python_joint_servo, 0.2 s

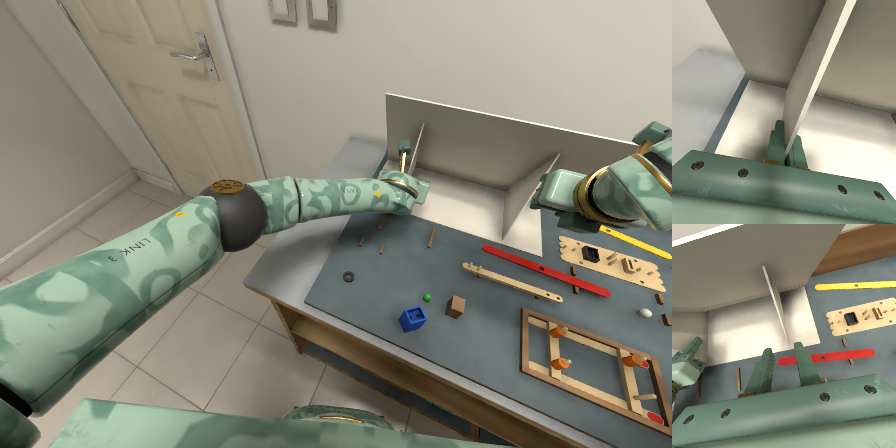R joints 83 72 -78 133 -164 103 49, 475 -336 181, 59 -21 -78, -33 -94 0, 29. L joints 77 -9 -96 53 32 -52 -90, 656 -132 57, 79 -28 -55, -34 -94 0, 2. Torso joints 332. Base. Camera 144 7 512, 62 6 -78, 9 -100 0
right.servo_j([1.452, 1.259, -1.366, 2.327, -2.867, 1.793, 0.861])
right.gripper.move(0.029)
left.servo_j([1.336, -0.156, -1.682, 0.919, 0.562, -0.913, -1.571])
left.gripper.move(0.002)
torso.move(0.332)
base.move(0.000, 0.000, 0.000)

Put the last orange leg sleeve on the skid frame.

left.servo_j([1.337, -0.152, -1.682, 0.924, 0.563, -0.913, -1.571])
left.gripper.move(0.000)
